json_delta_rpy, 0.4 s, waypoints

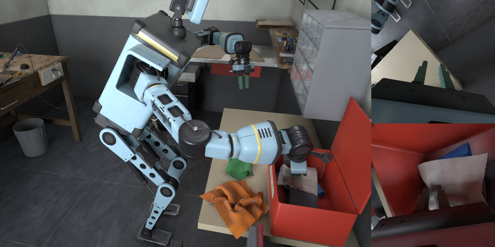R 651 -309 54, 22 47 -86, 5 -88 -47, 20. L 432 290 124, 14 -21 -97, 77 64 -3, 29. Base. Camera 430 -1146 672, -19 85 -49, 97 22 0

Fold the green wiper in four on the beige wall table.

{"right": {"position": {"x": 0.2, "y": -1.0, "z": 3.2}, "rotation": {"roll": 0.1, "pitch": 0.0, "yaw": 0.0}, "grip": 0.18}, "left": {"position": {"x": -0.1, "y": 0.0, "z": 0.0}, "rotation": {"roll": -0.1, "pitch": -0.1, "yaw": 0.1}}, "base": {"forward": -0.2, "left": 0.0, "turn_left": 0.0}}
